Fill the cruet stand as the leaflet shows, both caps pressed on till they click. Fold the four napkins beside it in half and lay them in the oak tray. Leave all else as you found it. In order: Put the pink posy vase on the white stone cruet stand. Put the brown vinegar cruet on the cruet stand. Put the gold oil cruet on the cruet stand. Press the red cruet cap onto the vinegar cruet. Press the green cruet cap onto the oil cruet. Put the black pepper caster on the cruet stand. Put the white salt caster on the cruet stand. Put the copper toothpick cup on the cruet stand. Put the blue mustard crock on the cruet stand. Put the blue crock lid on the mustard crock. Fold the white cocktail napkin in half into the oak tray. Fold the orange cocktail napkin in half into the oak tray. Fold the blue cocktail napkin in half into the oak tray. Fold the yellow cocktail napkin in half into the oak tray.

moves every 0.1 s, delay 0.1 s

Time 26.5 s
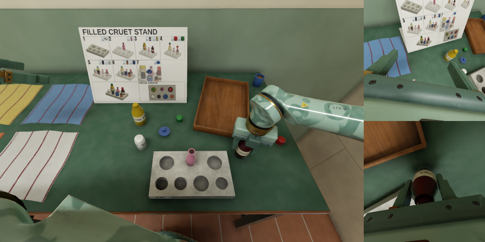C552 R553621316500600500594500467051e605548270 L400564343539564566586500449110e367520236 E519552

hold
R500499500500500500493
hold
hold
R500499499500500500504
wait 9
R500492500
R500484500
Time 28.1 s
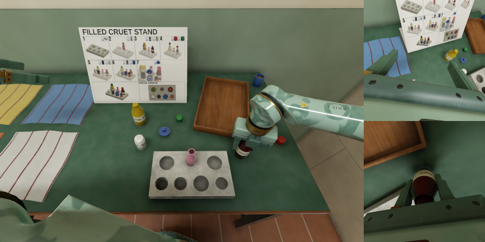C552 R553621316500600500594500467046e605548270 L400564343539564566586500449110e367520236 E519552

R499476499
R496472498
R485477493
R473485488500500500500
R466492485
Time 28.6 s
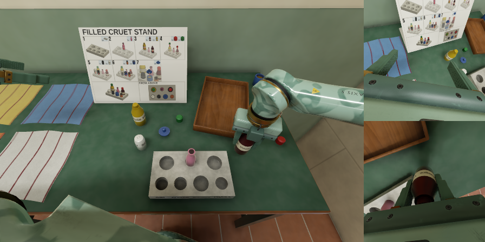C552 R548609314500600500595500467046e605541271 L400564343539564566586500449110e367520236 E519552

R465496483e484506511
R467499484
R471502486
R477504489
R485506492
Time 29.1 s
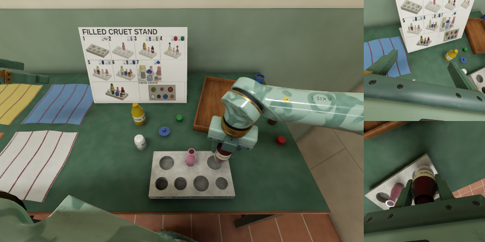C552 R531609306500600500595500467046e597543277 L400564343539564566586500449110e367520236 E519552

R492507496
R498506499
hold
hold
R500499499
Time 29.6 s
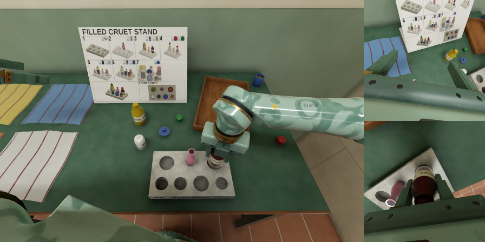C552 R528612304500600500595500467046e594545278 L400564343539564566586500449110e367520236 E519552

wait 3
R500501500
R500503500
R500505500
R500506500
R500507499
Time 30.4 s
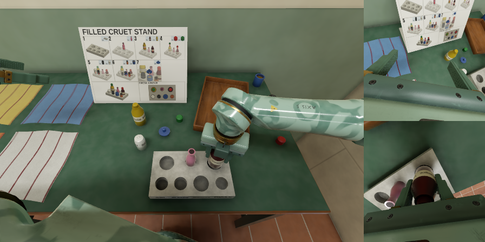C552 R528613304500600500595500467046e594546278 L400564343539564566586500449110e367520236 E519552

R500507499
R500507500
R500506500
R500505499
R500503499
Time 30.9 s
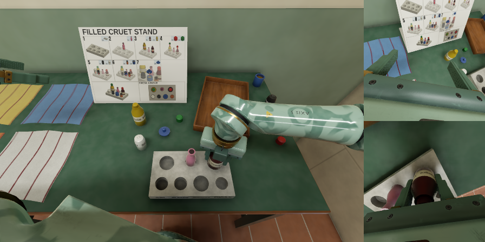C552 R528618304500600500595500467046e593549278 L400564343539564566586500449110e367520236 E519552

R500501500
R500500500
hold
hold
R500500500500500500517
hold
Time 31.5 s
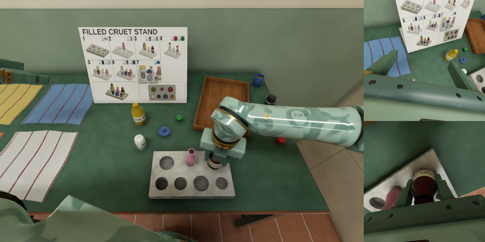C552 R528619304500600500595500467046e593550278 L400564343539564566586500449110e367520236 E519552

hold
hold
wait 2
R500492499
R500483499
R501474500
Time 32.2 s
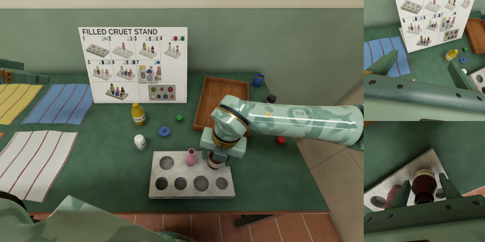C552 R528617304500600500595500467063e593549278 L400564343539564566586500449110e367520236 E519552

R501467500
R500464500
R500465500
R500472500e502487499
R500481500
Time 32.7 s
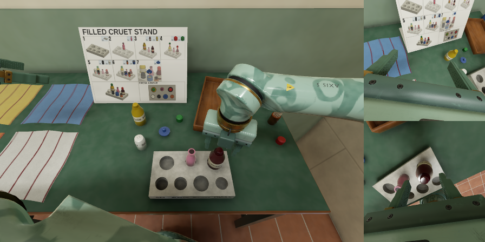C552 R528598304500600500595500467063e595537278 L400564343539564566586500449110e367520236 E519552

R500490500
hold
hold
hold
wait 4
R510501502500501500497 L508504501497500502494
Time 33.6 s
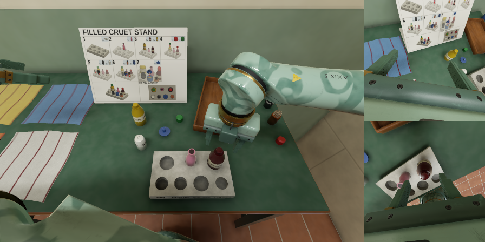C552 R528595305500600500595500467063e595536278 L400564343539564566586500449110e367520236 E519552

R521501506500503500495 L517508502494499503488
R532502511500505500500 L526513504490497505500
R540502514500506500497 L533517505487497506495e504479538
R544502515500507500500 L537519505486497507500e504489545
R544502514500507500500 L536518505486496507494e503501548
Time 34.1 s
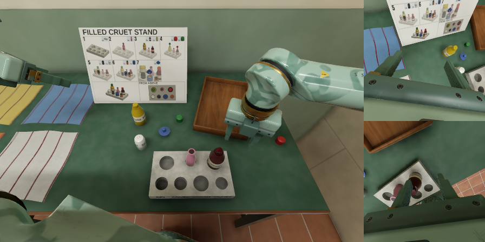C552 R543596310500600500592500460055e603535273 L413571345531578554588499452093e368511248 E519552

R543502514500507500500 L536518505486496507500
R542502514500507499496 L535518505487496506494
R537502513500506499500 L531515505489497505500
R532501511500505499500 L526513503490497505500
R529502509500504499500 L523512502490496505494e517586542
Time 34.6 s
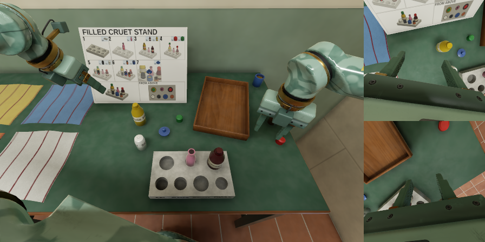C552 R566598317500600500586500449051e613535264 L432581348518592534591498458081e370524276 E519552

R530507510501505500500 L527514504489496505500e533575546
R533513512501505500500 L535515506488497506500
R532519511500504500500 L536516506488498507500
R528524510500504500500 L531517505488498507495
R525525510500504499500 L526519504490498505500
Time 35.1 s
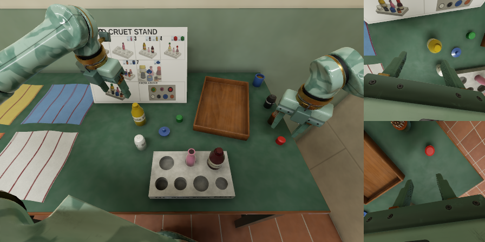C552 R583604323499600500581501441051e616537261 L448590350506599514593499464070e387557300 E519552

R524525510500504499500 L521520504492498504500
R519520507 L515517503493498503500
R514514505501502500500 L511511502495498502500
R507506502 L506505500
R501501500
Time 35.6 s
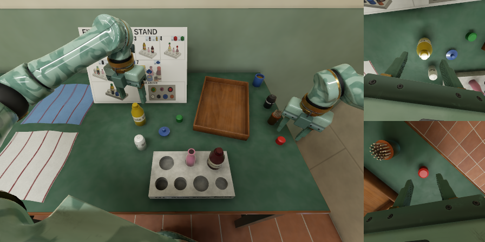C552 R594615328499600500578500437051e615544261 L458598352499600500595501468070e401561310 E519552

hold
hold
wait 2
L499499499
R499498500
hold
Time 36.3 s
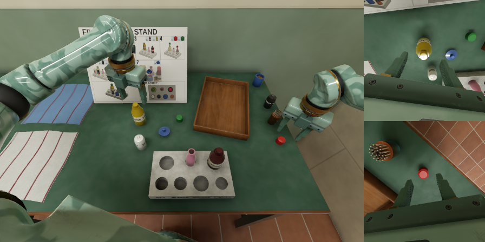C552 R594616328500600500578500437051e615544261 L458599352500600500595500468070e401561311 E519552

hold
hold
L499505499
L499512499500500500497
L499519499e502515494
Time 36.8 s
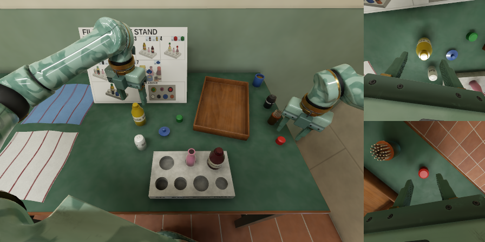C552 R594615328500600500578500437051e615544261 L458600352500600500595500468070e401562310 E519552

L499523499500500500497
L499525499
L500525499
L500525499
L500523499
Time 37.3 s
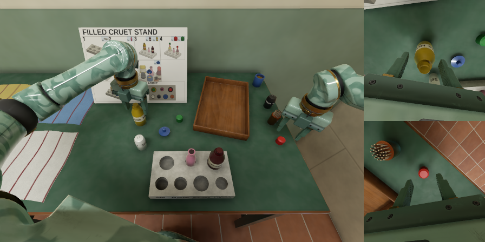C552 R594615328500600500578500437051e615544261 L457614352499600500595500468066e402570307 E519552

L500518500
L500512500500500499497
L500505499
L500501499
hold
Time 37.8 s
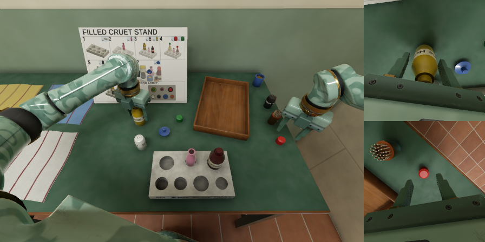C552 R594615328500600500578500437051e615544261 L457621352500600500595499468063e403575304 E519552

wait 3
L500500499500500500493
hold
hold
L500499500501500500493
Le502503499
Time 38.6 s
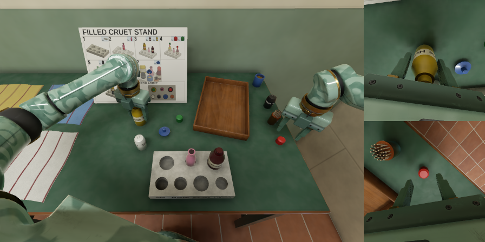C552 R594615328500600500578500437051e615544261 L457621352500600500595500468049e403575304 E519552

L499499500500500500493
hold
L500500499500500501493
hold
hold
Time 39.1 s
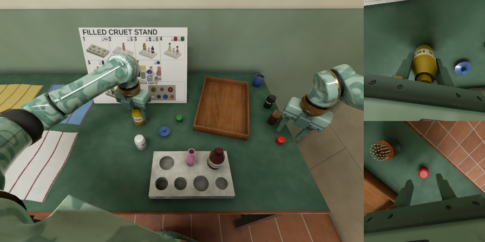C552 R594615328500600500578500437051e615544261 L457621352500600500595501468045e404576304 E519552

L500500499500500500504
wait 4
L500493500
L500486500
L500477500
L501471498
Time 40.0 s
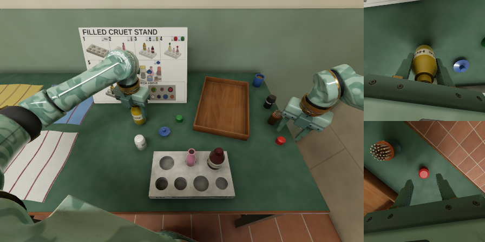C552 R594615328500600500578500437051e615544261 L458616352500600500595500468045e403572306 E519552

L507473492
L516480485
L525487478
L530492473e511500508
L532494470e514501508
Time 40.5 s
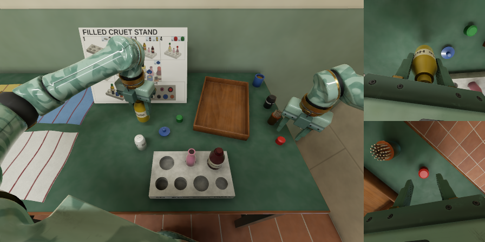C552 R594615328500600500578500437051e615544261 L466607344499600501595501468045e404567309 E519552

L531494469e515499509
L528495469499500499500
R500500499 L523498468
L517500467
L513503465
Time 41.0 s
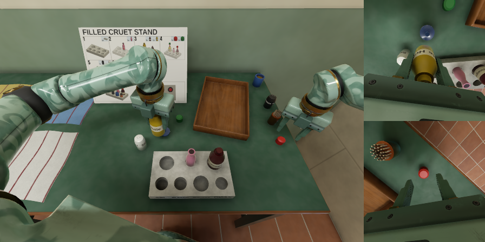C552 R594615328500600500578500437051e615544261 L481605327500600500595500468045e411567314 E519552

L512503465
L512503465e511506502
L511504466
L509505469
L507506479
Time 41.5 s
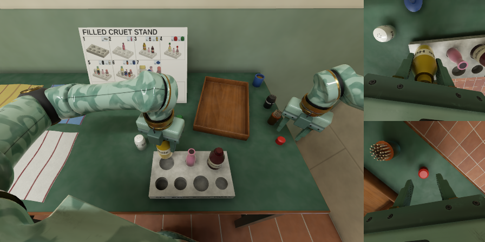C552 R594615328500600500578500437051e615544261 L487608308500600500595500468045e417569315 E519552

L504508488
L501508495
L500506499
hold
hold
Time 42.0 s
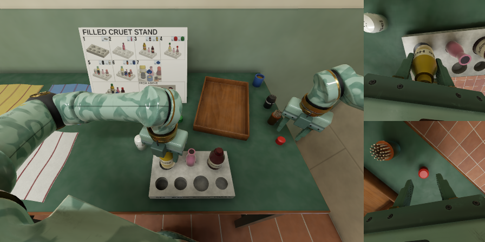C552 R594615328500600500578500437051e615544261 L489612304500600500595500468045e419572314 E519552

hold
L498500500
L497501500
L497501500
L497500499
hold
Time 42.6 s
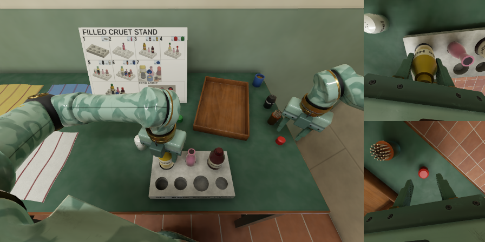C552 R594615328500600500578500437051e615544261 L488612304500600500595500468045e418572314 E519552

hold
hold
L500501500
L500503500
L500504500
L500505500e500508495
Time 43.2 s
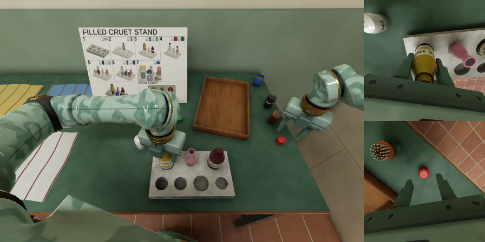C552 R594615328500600500578500437051e615544261 L488614304500600500595500468045e417573313 E519552

L500506499
L500507499
L500507500
L500506500
L500504499
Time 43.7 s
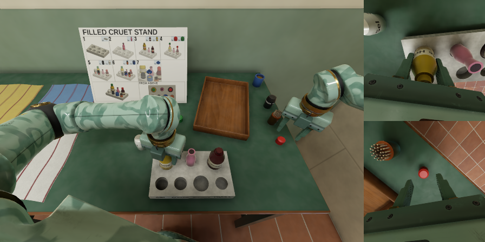C552 R594615328500600500578500437051e615544261 L488618304500600500595500468045e417577311 E519552

L500503499
hold
hold
L499500500500500500517
hold
hold
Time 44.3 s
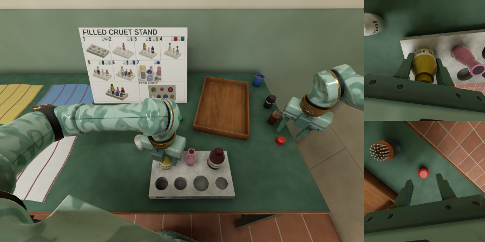C552 R594615328500600500578500437051e615544261 L488619304500600500595500468050e417578310 E519552

hold
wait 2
L500492499
L500483499
L500475500
L500468500
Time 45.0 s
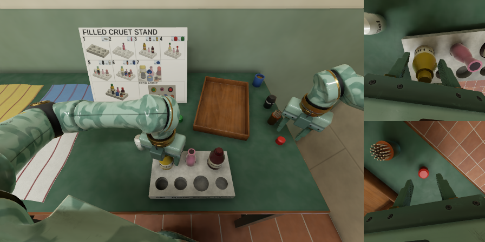C552 R594615328500600500578500437051e615544261 L488615304500600500595500468062e417575312 E519552

L500464500e505472516
L500465499e505473514
L500473499e504477510
L500481500e502484507
L500490500
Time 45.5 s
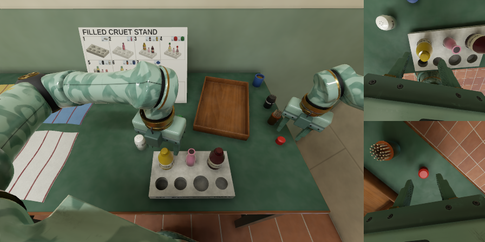C552 R594615328500600500578500437051e615544261 L488597304500600500595500468062e419559320 E519552

L500497500
hold
hold
L501501509500500500495
L504502521
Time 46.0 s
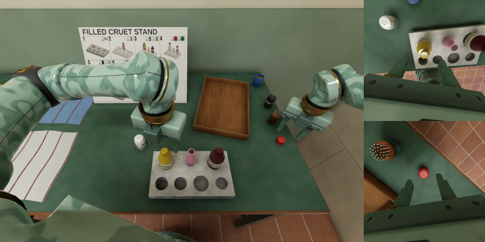C552 R594615328500600500578500437051e615544261 L488595306500600500595500468062e419559320 E519552

L506503533500500500493
L508504541500500500492e505509498
L508505545e508511498
L508506546e511510499
L508507544e514510500
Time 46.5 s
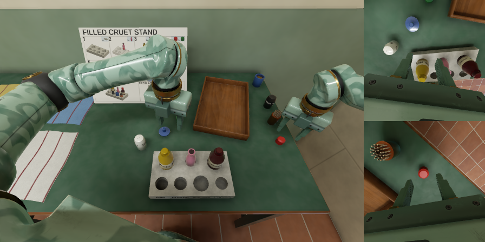C552 R594615328500600500578500437051e615544261 L491598326500600499595500468049e422562320 E519552

L508510542e516512500
L507517537e517517497
L507523531
L507526528
L506526525
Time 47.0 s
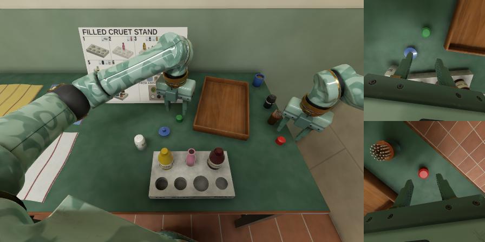C552 R594615328500600500578500437051e615544261 L496607346500600498595500468049e431569319 E519552

L504521520
L503515515
L502508507
hold
hold
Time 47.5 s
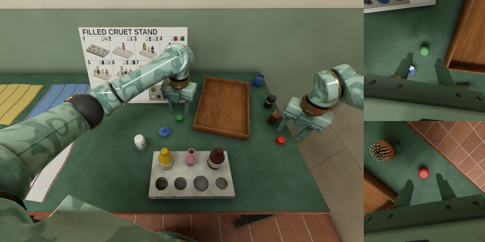C552 R594615328500600500578500437051e615544261 L497616355500600499595500468049e438575316 E519552

L500499500501500500500
hold
R500500500
R500504500
R500509500500500500497
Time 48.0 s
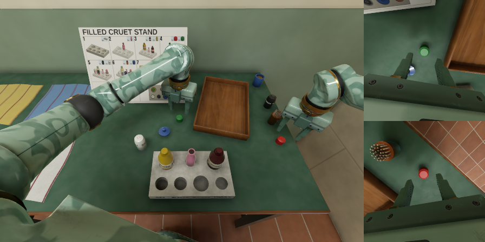C552 R594616328500600500578500437051e615544261 L497615355500600500595500468049e438576316 E519552

R500514501
R500517501500500500496
R500517500
R500515499
R499513499
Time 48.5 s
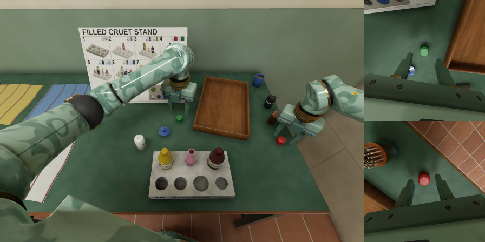C552 R594624329500600500578500437046e613549262 L497615355500600500595500468049e438576316 E519552

R499512500
R500509500
R500506500
R500503499
hold
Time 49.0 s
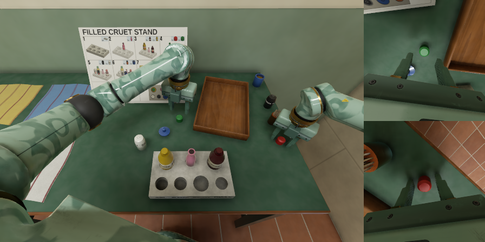C552 R594630329500600500578500437045e612552263 L497615355500600500595500468049e438576316 E519552

hold
R500500499500500500496
R499499499500500500493
hold
R499499499
R499498499
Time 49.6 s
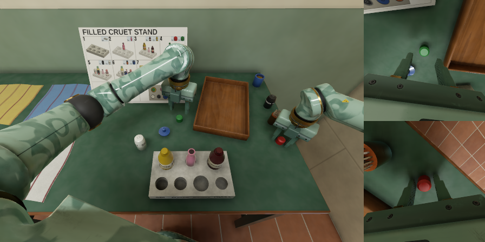C552 R593630329500600500578501437039e612552263 L497615355500600500595500468049e438576316 E519552

hold
hold
R499499499500500500497
hold
hold
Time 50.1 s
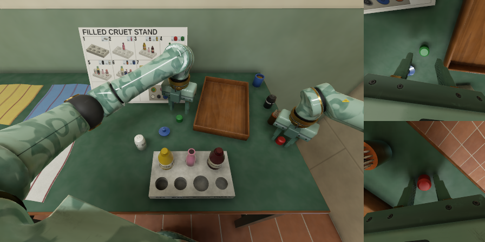C552 R593629328500600500578500437036e612552263 L497615355500600500595500468049e438576316 E519552

R500500500
hold
hold
hold
R500499499500500500464
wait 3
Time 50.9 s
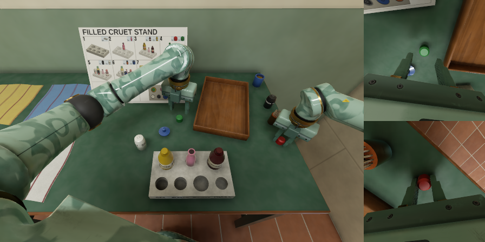C552 R593629328500600500578500437027e612552263 L497615355500600500595500468049e438576316 E519552

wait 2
R499492499
R498483498
R497474497
R495468496
R488468494500498500500
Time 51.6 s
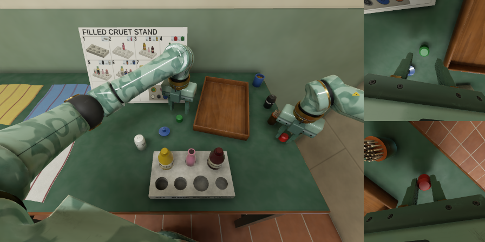C552 R592621327500600501578501437027e614548262 L497615355500600500595500468049e438576316 E519552

R479471491500496500500e503487499
R472475488499494500500e501490500
R466478486499493500500
R463479486500493500500
R463479486500492500500
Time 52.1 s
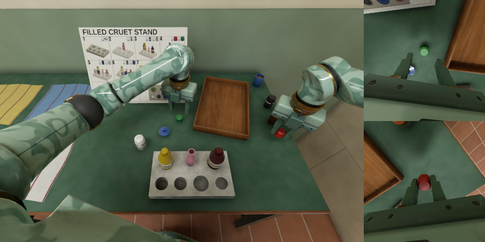C552 R576605321500600501584500446027e615539262 L497616355500600500595500468049e438576316 E519552

R464479486500492501500
R463480486499493501500
R463483486499493500500
R464488487500494500500
R465493488500495501500
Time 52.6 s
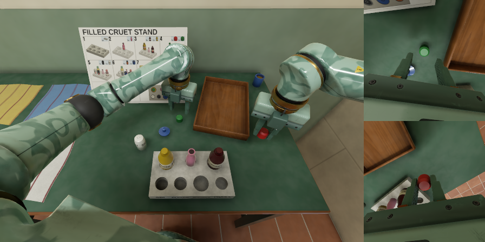C552 R558596314501600500590500457027e611534266 L497615355500600500595500468049e438576316 E519552

R465497488500496501500
R464498488500497501500
R465498488500497500500
R466499488500496500500
R467500489500496501500
